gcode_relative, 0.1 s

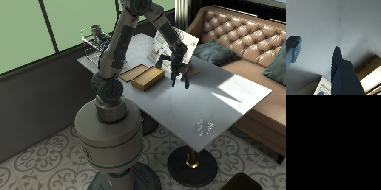R 456 -27 859, -1 9 -100, -52 85 8, 68. Base. Camera -378 -877 1717, 45 65 -62, 78 -62 -7

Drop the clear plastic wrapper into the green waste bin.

G91 G1 X-0.3 Y10.7 Z0.9 A-0.4 B-0.2 C4.0 S67.7
